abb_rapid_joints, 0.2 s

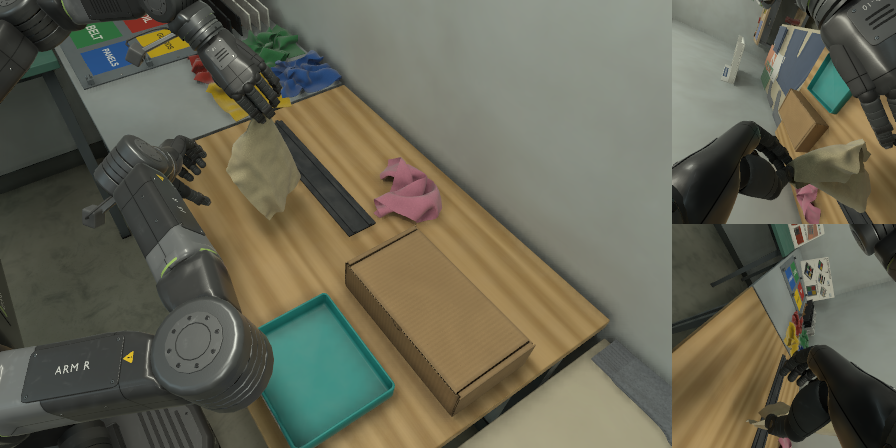R joints 111 34 -90 124 72 -54 6, 419 23 202, 53 -1 -85, 7 100 3, 55, tips 15 12 124, 21 82 125, 4 82 125, -13 82 122, -28 84 109. L joints 118 29 -89 82 113 -59 -44, 556 27 303, 44 -4 -90, 1 100 -3, 0, tips 16 -44 122, 20 -58 126, 4 -57 125, -13 -52 122, -28 -53 109. Torso joints 255. Base. Camera 278 -646 841, 35 55 -76, 84 -54 0
T_ROB_R: MoveAbsJ [111.4,33.5,-89.8,124.0,71.8,-54.0,5.5], vmax, fine, tool0;
T_ROB_R: g_MoveTo 54.9;
T_ROB_R: Set_thumb [14.9,12.0,124.3];
T_ROB_R: Set_index [21.3,81.9,125.1];
T_ROB_R: Set_middle [3.7,82.0,125.3];
T_ROB_R: Set_ring [-12.9,81.7,121.7];
T_ROB_R: Set_little [-28.0,84.5,109.4];
T_ROB_L: MoveAbsJ [117.5,28.9,-89.0,82.2,113.2,-58.9,-44.0], vmax, fine, tool0;
T_ROB_L: g_MoveTo 0.0;
T_ROB_L: Set_thumb [16.1,-43.9,121.7];
T_ROB_L: Set_index [20.2,-58.3,125.6];
T_ROB_L: Set_middle [4.3,-57.0,124.9];
T_ROB_L: Set_ring [-12.7,-51.9,121.8];
T_ROB_L: Set_little [-27.6,-53.4,109.2];
Set_torso [255.2];
Set_base [0.0,0.0,0.0];

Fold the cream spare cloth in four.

T_ROB_R: MoveAbsJ [111.5,32.7,-89.8,123.6,71.7,-54.2,5.9], vmax, fine, tool0;
T_ROB_R: Set_thumb [14.9,11.3,124.3];
T_ROB_R: Set_index [21.3,81.3,125.1];
T_ROB_R: Set_middle [3.7,82.1,125.3];
T_ROB_R: Set_ring [-12.9,81.0,121.7];
T_ROB_R: Set_little [-28.0,84.5,109.5];
T_ROB_L: MoveAbsJ [117.4,29.5,-88.9,82.5,113.4,-59.0,-44.3], vmax, fine, tool0;
T_ROB_L: Set_thumb [18.9,-67.6,109.5];
T_ROB_L: Set_index [19.5,-40.1,118.2];
T_ROB_L: Set_middle [4.7,-48.7,120.9];
T_ROB_L: Set_ring [-12.7,-52.5,121.8];
T_ROB_L: Set_little [-27.7,-53.7,109.2];
Set_base [0.0,-1.2,0.0];
